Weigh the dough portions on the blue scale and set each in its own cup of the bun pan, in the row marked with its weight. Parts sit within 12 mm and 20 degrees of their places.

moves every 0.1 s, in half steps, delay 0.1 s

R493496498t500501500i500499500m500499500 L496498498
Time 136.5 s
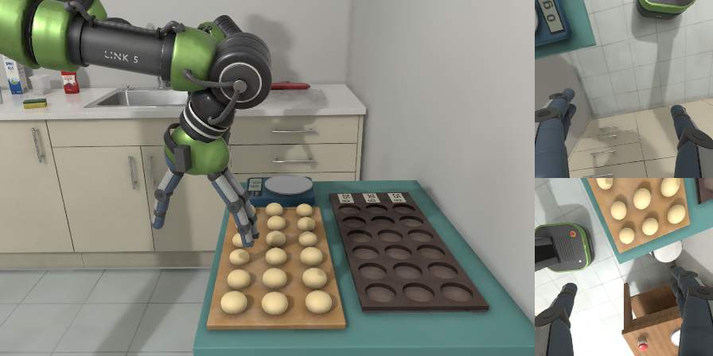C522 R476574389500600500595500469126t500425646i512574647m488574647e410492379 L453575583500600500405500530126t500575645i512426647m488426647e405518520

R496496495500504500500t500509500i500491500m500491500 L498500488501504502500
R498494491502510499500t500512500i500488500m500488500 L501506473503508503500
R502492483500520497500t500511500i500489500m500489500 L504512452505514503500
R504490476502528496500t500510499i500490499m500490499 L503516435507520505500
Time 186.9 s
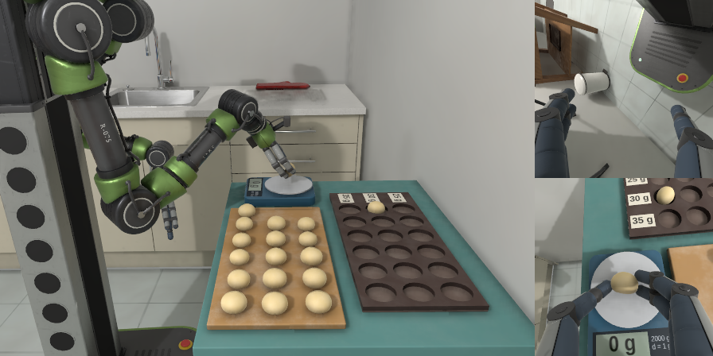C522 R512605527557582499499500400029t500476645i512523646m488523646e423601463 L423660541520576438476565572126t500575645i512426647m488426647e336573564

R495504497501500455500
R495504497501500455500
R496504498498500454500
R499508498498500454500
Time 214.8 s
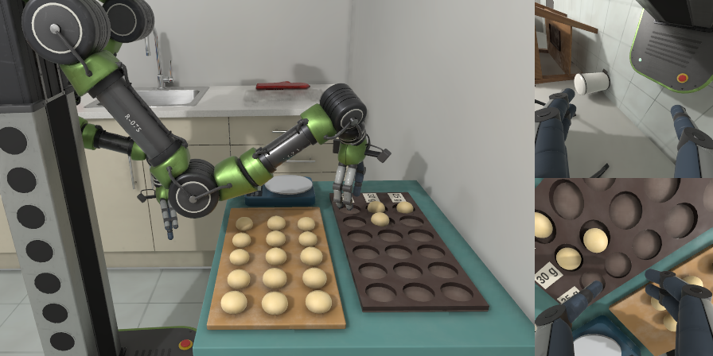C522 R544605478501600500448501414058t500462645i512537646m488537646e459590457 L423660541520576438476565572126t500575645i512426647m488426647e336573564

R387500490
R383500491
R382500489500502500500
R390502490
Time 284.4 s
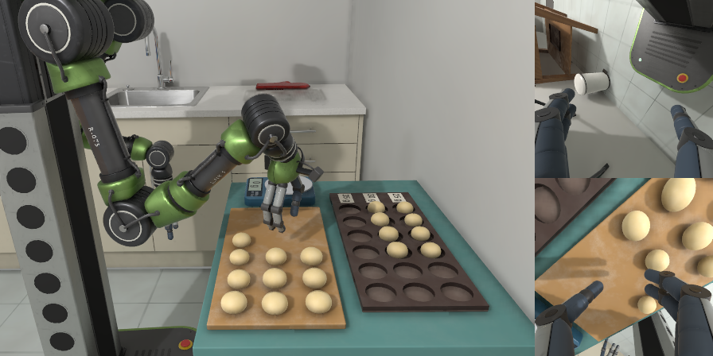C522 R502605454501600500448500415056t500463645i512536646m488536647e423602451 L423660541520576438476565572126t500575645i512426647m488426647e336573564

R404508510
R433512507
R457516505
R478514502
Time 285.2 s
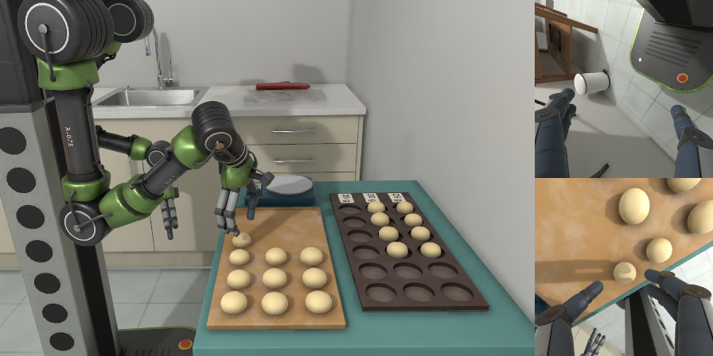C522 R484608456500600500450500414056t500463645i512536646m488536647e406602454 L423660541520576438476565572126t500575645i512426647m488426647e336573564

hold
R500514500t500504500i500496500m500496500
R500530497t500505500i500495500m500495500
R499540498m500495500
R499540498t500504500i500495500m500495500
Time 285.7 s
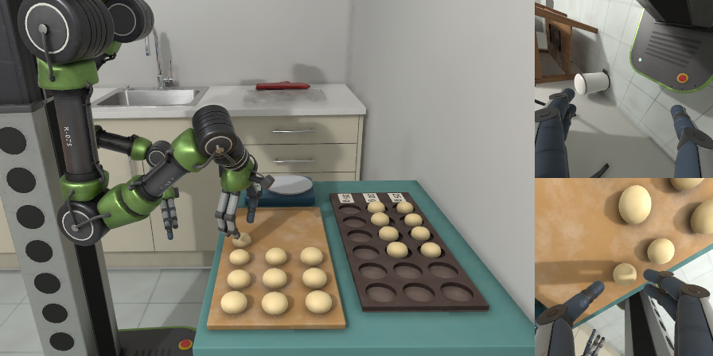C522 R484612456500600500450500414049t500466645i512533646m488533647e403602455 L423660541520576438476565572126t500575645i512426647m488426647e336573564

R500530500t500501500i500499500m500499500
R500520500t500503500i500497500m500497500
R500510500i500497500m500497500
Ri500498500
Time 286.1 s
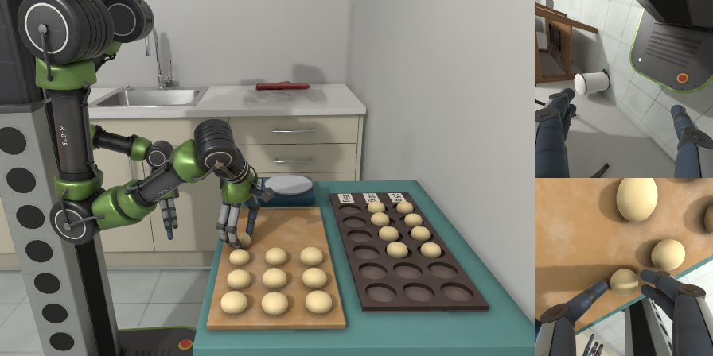C522 R484617456500600500450500414044t500469645i512530647m488530647e400602455 L423660541520576438476565572126t500575645i512426647m488426647e336573564

Rt500505499i500495499m500495499
Rt500501500i500499500m500499500
hold
Rt500502501i500497501m500497501
Rt500504500i500496500m500495500
Rt500504500i500495500
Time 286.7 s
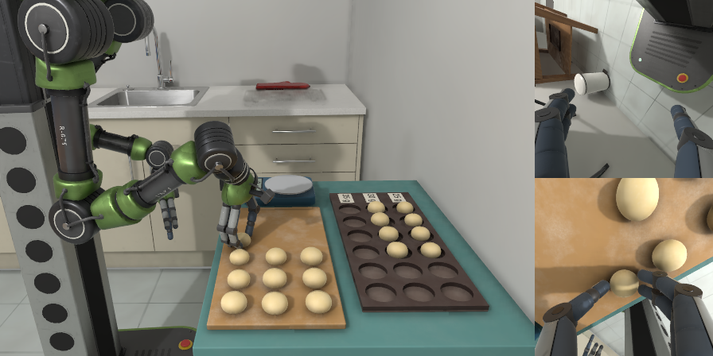C522 R484617456500600500450500414036t500473645i512526647m488526647e400602455 L423660541520576438476565572126t500575645i512426647m488426647e336573564

Rt500499500i500498500m500497500
Rt500503499i500498499m500497499
Rt500507498i500496498m500495498
R500498500t500510497i500494498m500494498
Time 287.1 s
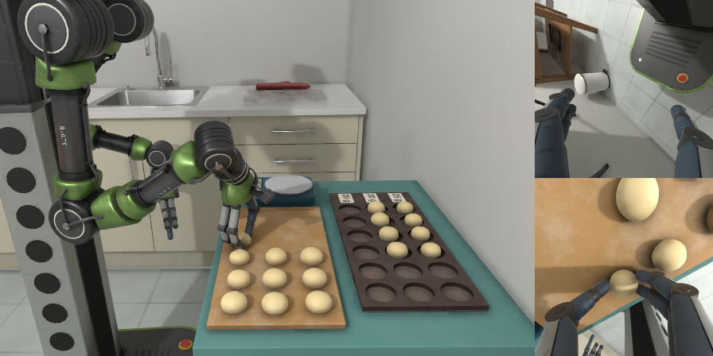C522 R484617456500600500450500414032t500474645i512523646m488523647e400602455 L423660541520576438476565572126t500575645i512426647m488426647e336573564

R500488500t500509498
R501472504
R507452518i500494499m500494498
R515438537m500493498
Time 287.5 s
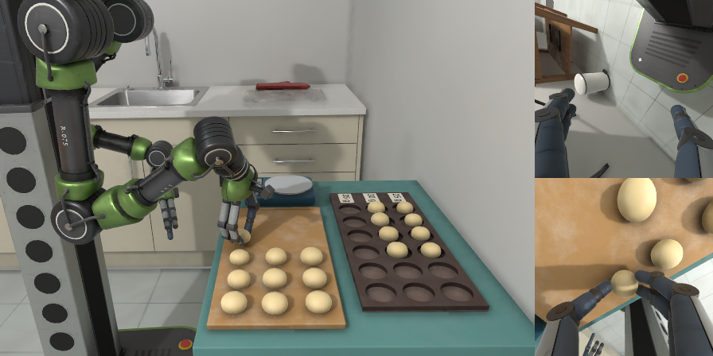C522 R484613457500600500450500414029t500476645i512523646m488523646e403602455 L423660541520576438476565572126t500575645i512426647m488426647e336573564

R528442565498502501500i500494499
R537458589
R541478606
R544490612
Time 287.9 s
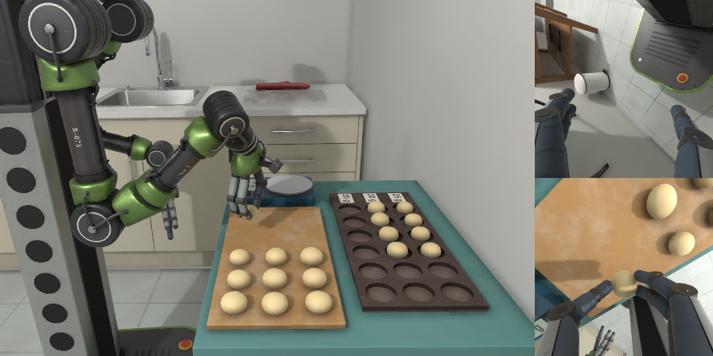C522 R489605469500600499449499414028t500477645i512522646m488522646e412602453 L423660541520576438476565572126t500575645i512426647m488426647e336573564

R544498612
R545498611
R545500611
R544500612
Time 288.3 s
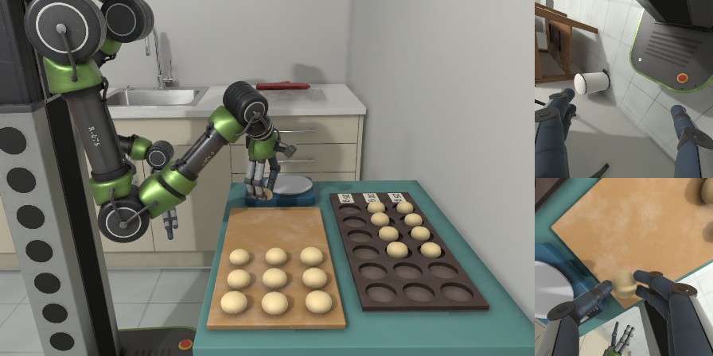C522 R499604492499600499449499414027t500477645i512521646m488521646e425601457 L423660541520576438476565572126t500575645i512426647m488426647e336573564

R542500610
R542500610
R543502608
R540506602502502499500
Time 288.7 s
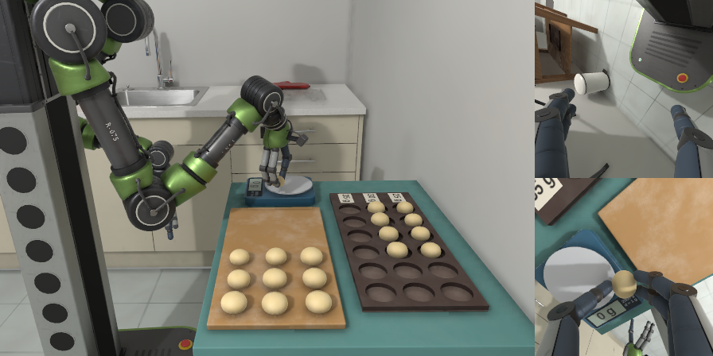C522 R506604510499600499449499414027t500477645i512521646m488521646e433599463 L423660541520576438476565572126t500575645i512426647m488426647e336573564

R535518586
R527528566
R515530540
R507524518
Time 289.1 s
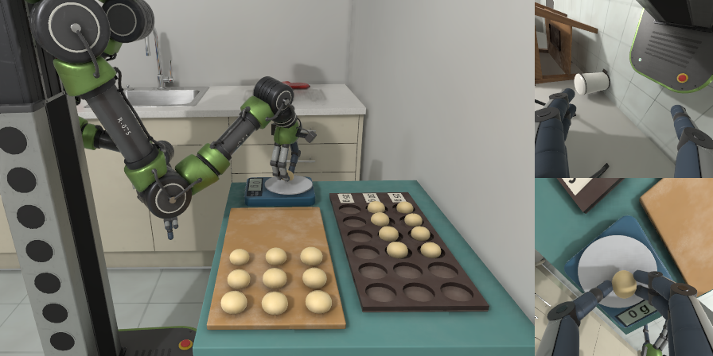C522 R512608525499600499448499415027t500477645i512521646m488521646e440596471 L423660542520576438476565572126t500575645i512426647m488426647e336573564

Rt500507498i500495499
R499506498
hold
hold
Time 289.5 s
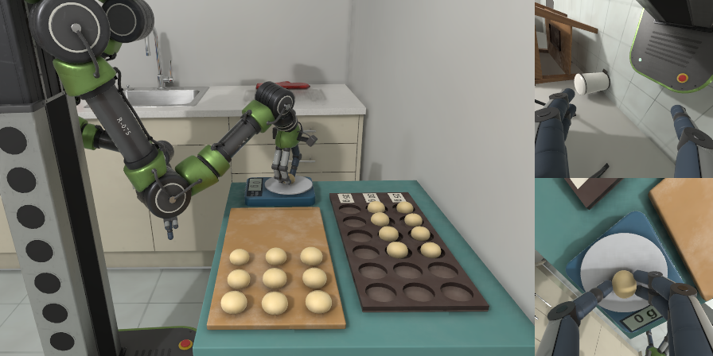C522 R512611527499600500448499415026t500477645i512521646m488521646e440596471 L423660541520576438476565572126t500575645i512426647m488426647e336573564

R499498498
Rt500505499i500496499m500496499
R499500498t500502500i500499500m500499500
R499502498t500499500i500501500m500501500
Rt500498500i500502500m500502500
Rt500497500i500504500m500503500
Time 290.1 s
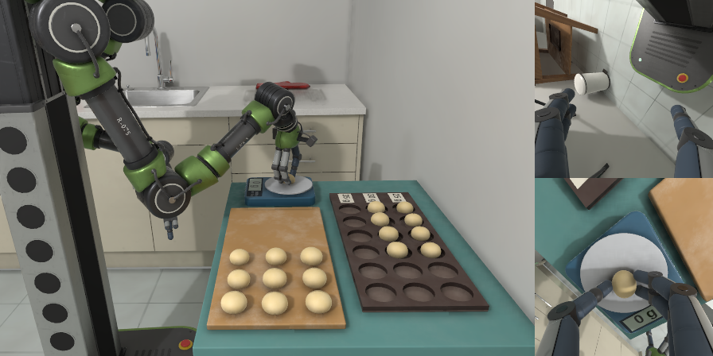C522 R512611526500600500448499415028t500477645i512522646m488522646e440596471 L423660541520576438476565572126t500575645i512426647m488426647e336573564

Rt500496500i500504500m500504500
R499496498
Ri500503500m500503500
Ri500503500m500503500
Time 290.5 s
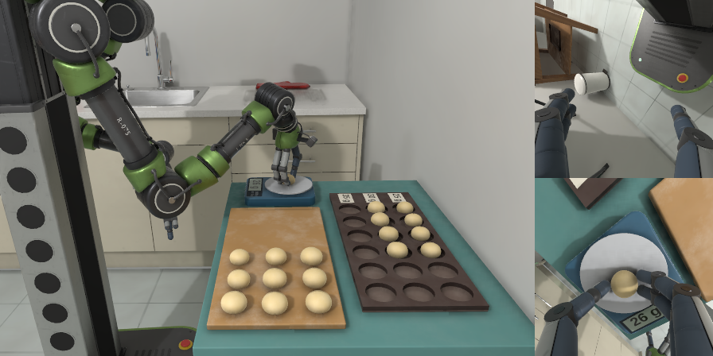C522 R512611526500600500448499415036t500472645i512526646m488526646e440596471 L423660541520576438476565572126t500575645i512426647m488426647e336573564

Rt500499500
hold
Rt500499500
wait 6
Rt500504500i500495500m500496500
hold
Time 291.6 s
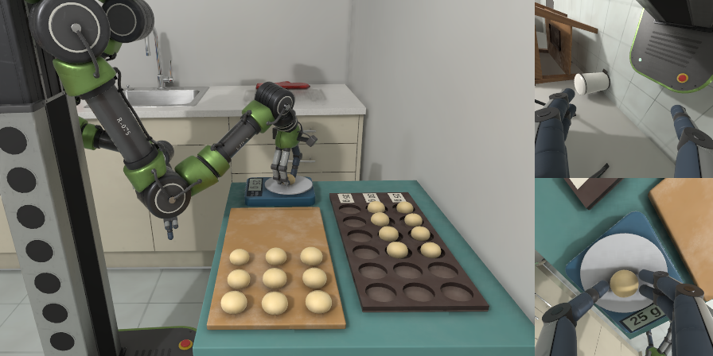C522 R512611526500600500448499415040t500471645i512528646m488528646e440596471 L423660541520576438476565572126t500575645i512426647m488426647e336573564

Rm500496500
Rt500504500i500495500m500496500
Rt500499500i500501500m500496500
Rt500501500i500499500m500499500
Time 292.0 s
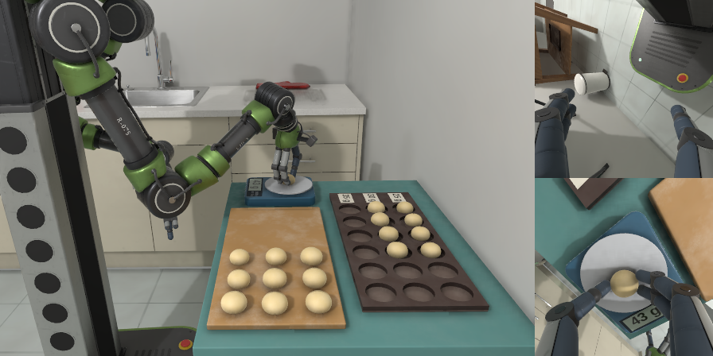C522 R512611526500600500448499415033t500474645i512524647m488524647e440596471 L423660541520576438476565572126t500575645i512426647m488426647e336573564

Rt500504499i500497499m500498499
Rt500508498i500494499m500496499
R500494497t500504499i500497499m500498499
R502482493t500504499i500496499m500497499
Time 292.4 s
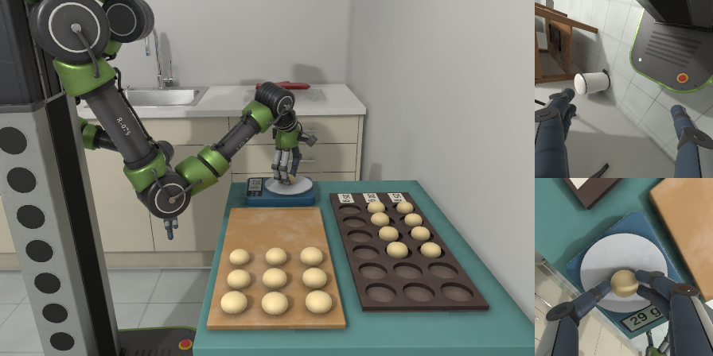C522 R512611526500600500448499415031t500475645i512523646m488524646e440596471 L423660541520576438476565572126t500575645i512426647m488426647e336573564

R516472476t500504499
R534470451500502500500t500505499i500495499m500496499
R552476425500504500500
R564484408500506500500t500506499m500496499
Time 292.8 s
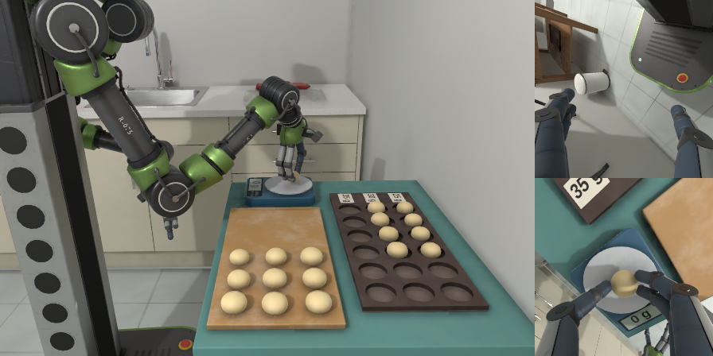C522 R518606519500600500447500415030t500476645i512523646m488523646e444595470 L423660542520576438476565572126t500575645i512426647m488426647e336573564

R572492399500506500500m500495499
R574496395500506500500i500495499
R574498395500506500500t500506498
R574498395499506498500i500494499m500495499
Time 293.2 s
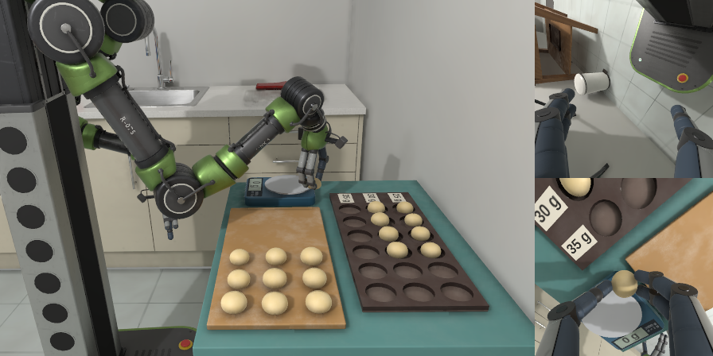C522 R531605500499600500444500417029t500477645i512522646m488522646e451593465 L423660541520576438476565572126t500575645i512426647m488426647e336573564

R574500395499506498500t500507498
R575498396499506498500m500495499
R575498396499506498500m500494499
R575498396500506500500t500507498i500494498
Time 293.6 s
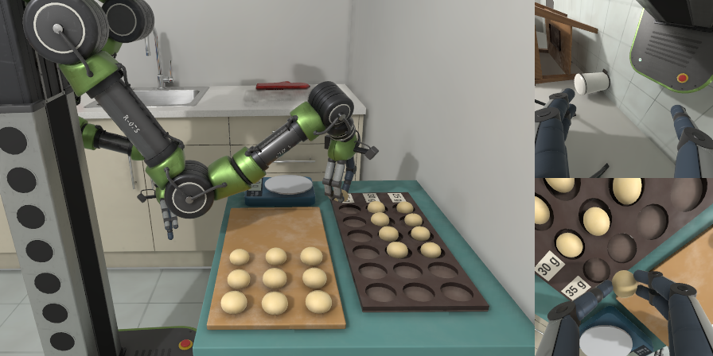C522 R546605481499600500441500419027t500477645i512521646m488522646e459589458 L423660541520576438476565572126t500575645i512426647m488426647e336573564

R574498395500506500500
R572498396500506497500i500494498
R572498396500506497500
R572498396499506498500
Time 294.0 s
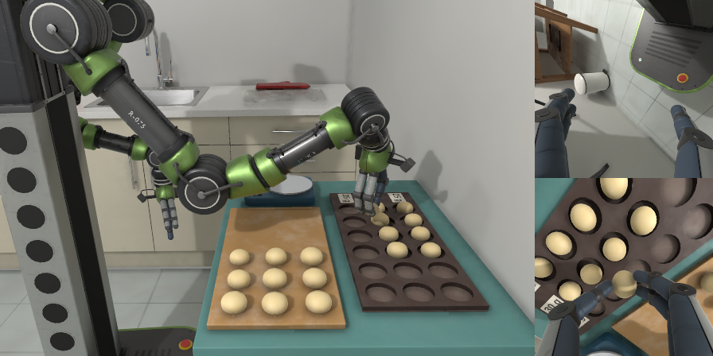C522 R558605464500600500438500421026t500477645i512521646m488521646e467584453 L423660541520576438476565572126t500575645i512426647m488426647e336573564

R572498396499506498500
R572498399499506498500
R567500405499506498500
R560504413499506498500
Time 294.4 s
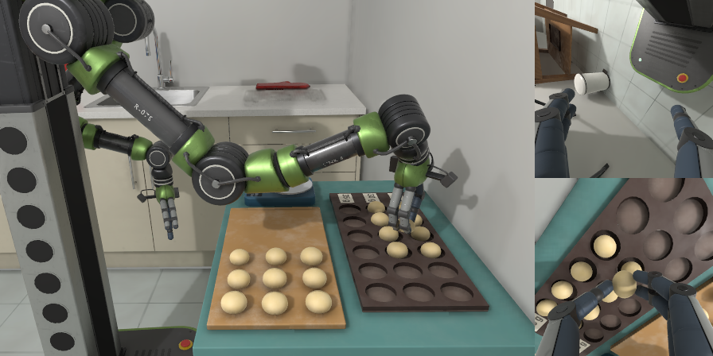C522 R573605444499600500435500424026t500478645i512521646m488521646e480573443 L423660541520576438476565572126t500575645i512426647m488426647e336573564

R552514425
R543526439499504498500
R531538453
R520548471
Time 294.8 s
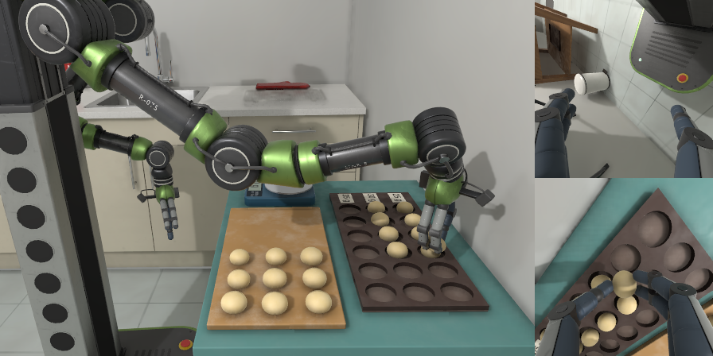C522 R582610431499600500433499426026t500478645i512521646m488521646e486563437 L423660541520576438476565572126t500575645i512426647m488426647e336573564

R510546484
R503536495
R500520497
hold
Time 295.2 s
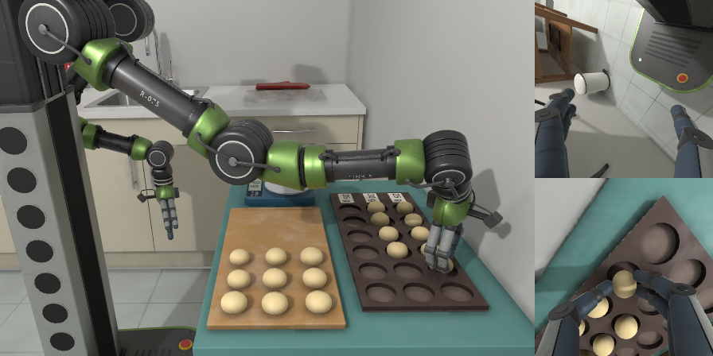C522 R583617429500600500433500426026t500478645i512521646m488521646e487561436 L423660541520576438476565572126t500575645i512426647m488426647e336573564

hold
hold
R498498501
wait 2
Rt500504499i500497499m500497499
R498496501t500501500i500499500m500499500
R498494501t500498500i500502500m500502500
R497490500t500497500i500503500m500503500
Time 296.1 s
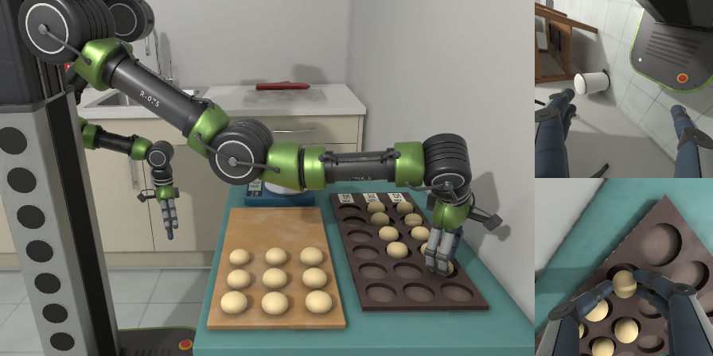C522 R584618429500600500433500426026t500477645i512521646m488521646e487561436 L423660541520576438476565572126t500575645i512426647m488426647e336573564

R496480501t500496500i500504500m500504500
R491468502t500492500i500509500m500509500
R484454503502500499500t500488500i500514500m500513500
R473450505t500489500
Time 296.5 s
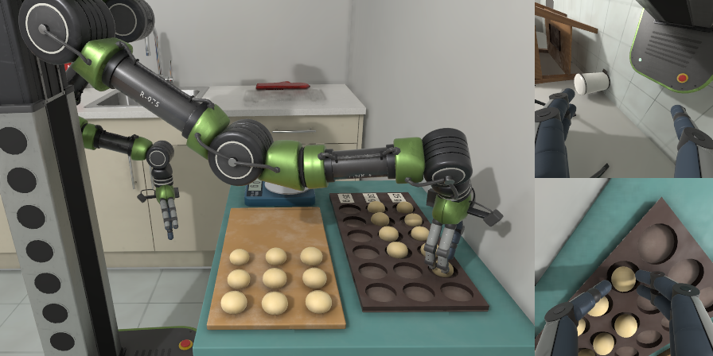C522 R583614429500600500433500426039t500471645i512527646m488528646e486563436 L423660541520576438476565572126t500575645i512426647m488426647e336573564

R458454506i500508500
R445464506
R434476508m500502500
R425486510
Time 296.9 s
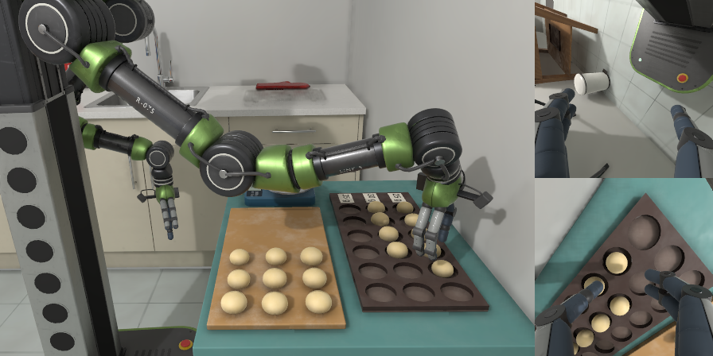C522 R575606430501600500433501426057t500462645i512537646m488536646e480571437 L423660541520576438476565572126t500575645i512426647m488426647e336573564

R418492511500498503500
R411496512
R405498511
R398500512501498502500
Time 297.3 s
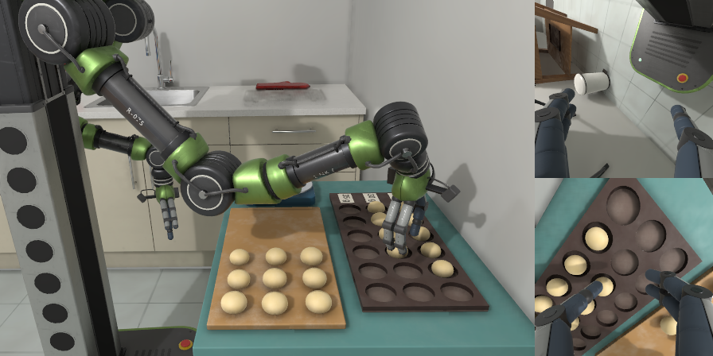C522 R560605432500600500434500425058t500462645i512537646m488537646e469582439 L423660541520576438476565572126t500575645i512426647m488426647e336573564

R392500514
R387498514500498500500
R381498516500498500500
R376498517
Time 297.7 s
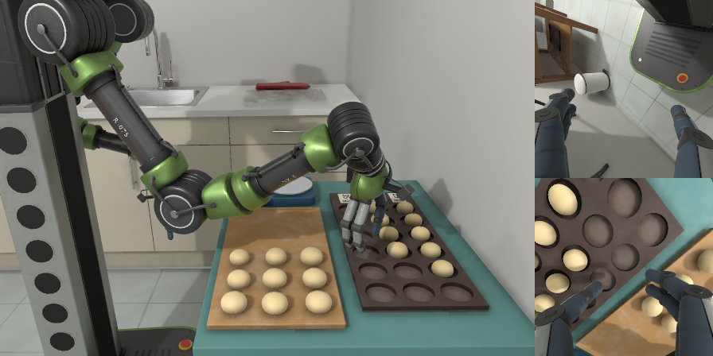C522 R541605434501600500434501425058t500462645i512537646m488537646e454592441 L423660541520576438476565572126t500575645i512426647m488426647e336573564

R372500515501498502500
R372500515500496503500
R378504516
R392506514
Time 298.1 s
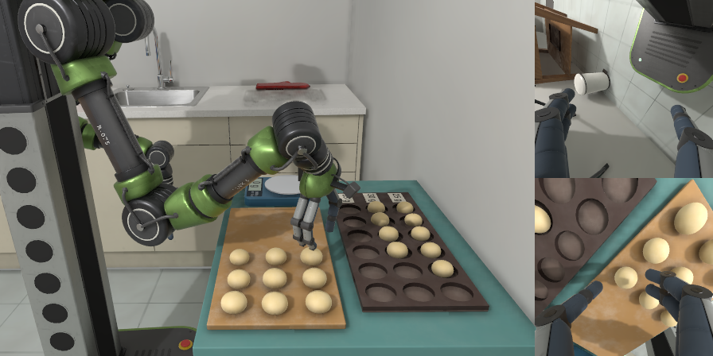C522 R518605437501600500436501423058t500462645i512537646m488537646e436599445 L423660541520576438476565572126t500575645i512426647m488426647e336573564

R418512511501498502500
R444514508
R470514504
R487510500
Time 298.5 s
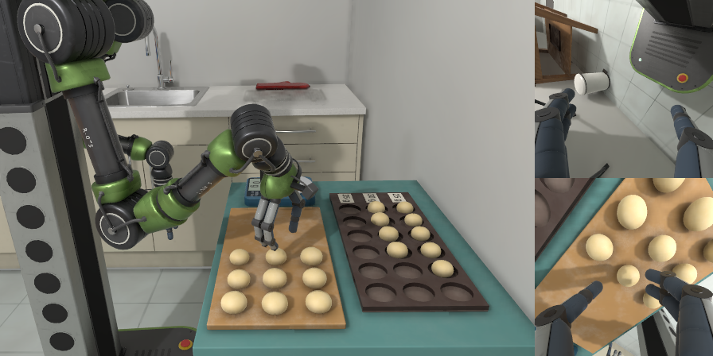C522 R504607439501600500436501423058t500462645i512537646m488537646e426601448 L423660541520576438476565572126t500575645i512426647m488426647e336573564

R497506500
hold
hold
R498500501
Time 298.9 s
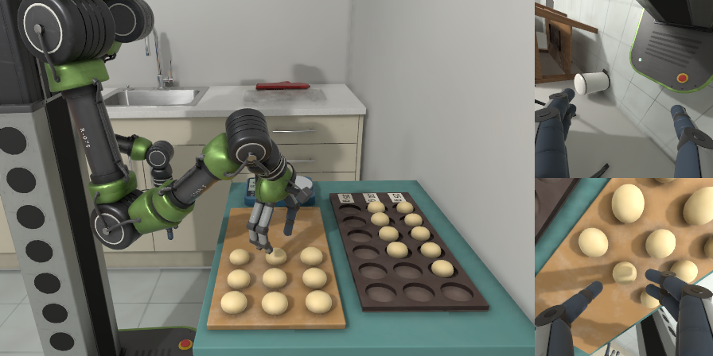C522 R503608439500600500437500423058t500462645i512537646m488537646e424601448 L423660541520576438476565572126t500575645i512426647m488426647e336573564

hold
R498502501t500504500i500496500m500496500
R500514500i500495500m500495500
R500530500t500505500
R499538498t500504500i500495500m500495500
R497538500t500501500i500499500m500499500
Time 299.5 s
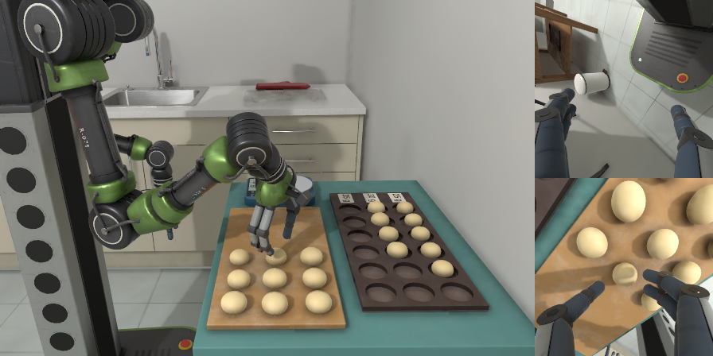C522 R503611439500600500436500423050t500466645i512533646m488533646e422602449 L423660541520576438476565572126t500575645i512426647m488426647e336573564

R497530500t500503500i500498500m500498500
R500520500i500498500m500497500
R500510500m500498500
Ri500498500m500498500
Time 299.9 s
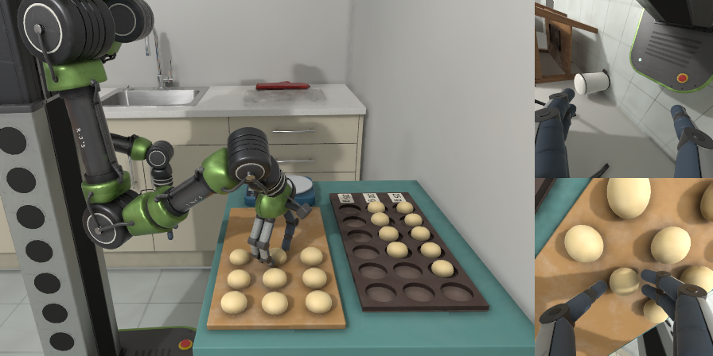C522 R502617439500600500437500423044t500469645i512531646m488530646e420602450 L423660541520576438476565572126t500575645i512426647m488426647e336573564

Rt500502500i500498500m500498500
Rt500499500i500501500m500500501
Rt500503500i500498500m500498500
Ri500496500m500496500
Rt500504501m500495500
Rt500504500i500496500m500495500
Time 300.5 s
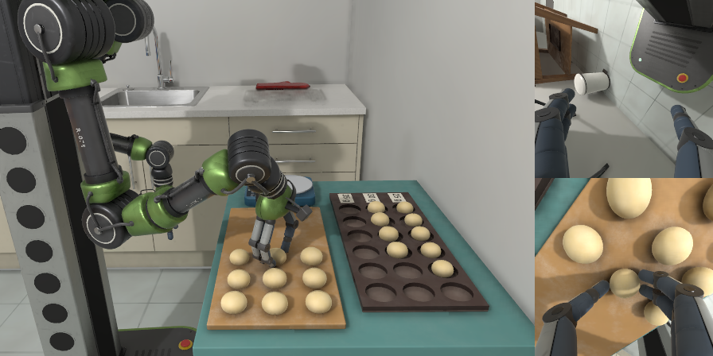C522 R503617439500600500437500423037t500472645i512526646m488527647e420602450 L423660541520576438476565572126t500575645i512426647m488426647e336573564

Rt500499500i500496500m500500499
Ri500499500m500501500
Rt500504499i500499500m500497499
Rt500509498i500497499m500494499
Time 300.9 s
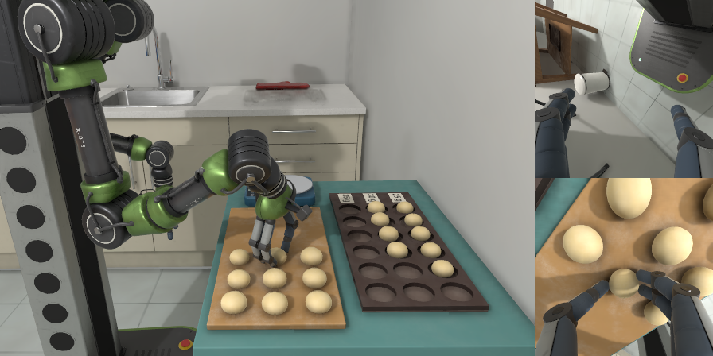C522 R503617439500600500437500423037t500472645i512525647m488526647e420602450 L423660541520576438476565572126t500575645i512426647m488426647e336573564

Rt500506499m500495499
R498498501t500505499i500496499m500495499
R498488501t500505499i500495499m500494499
R499472506
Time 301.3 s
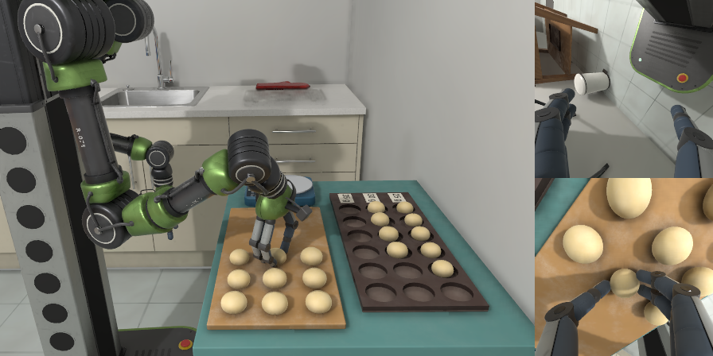C522 R502616439500600500436500423034t500474645i512525646m488525646e420602450 L423660541520576438476565572126t500575645i512426647m488426647e336573564

R502450522t500506499
R503436541500498500500
R508442572500496500500i500495499m500494499
R510460596500494500500t500506499
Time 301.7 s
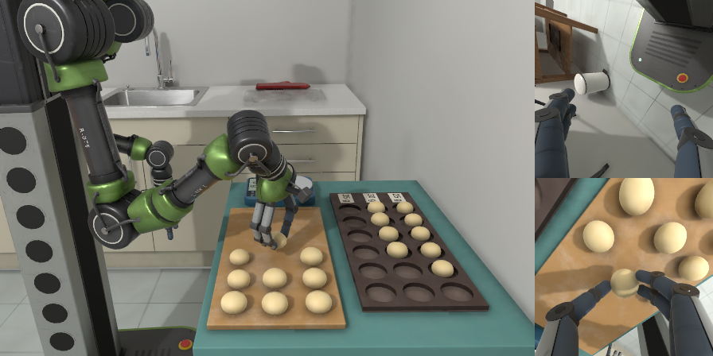C522 R503607446500600500437500422032t500475645i512524646m488524646e425601450 L423660541520576438476565572126t500575645i512426647m488426647e336573564

R512480615500494500500
R513490619500494500500t500507499i500495499m500494499
R513496622t500508498i500494498m500493498
R512500620501494502500
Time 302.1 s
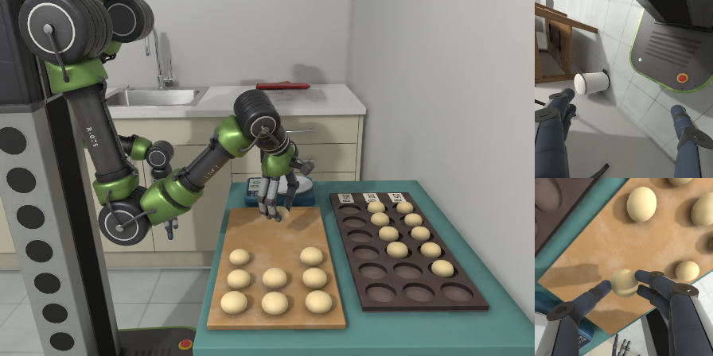C522 R505604464500600499440500420031t500475645i512523646m488524647e426601452 L423660541520576438476565572126t500575645i512426647m488426647e336573564

R512500620503494500500t500508498i500493499m500492498
R512500620502494499500i500494499
R512498620502494499500
R512498620502494499500
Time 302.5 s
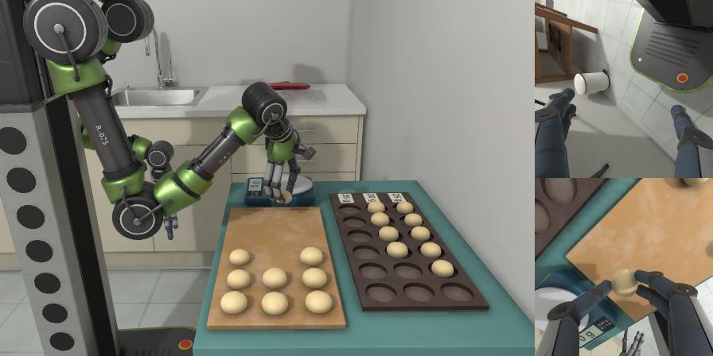C522 R508604489500600499443499418029t500476645i512522646m488523646e431600458 L423660541520576438476565572126t500575645i512426647m488426647e336573564

R513498619502494499500
R513500619502494499500
R511502616500494500500
R511506610
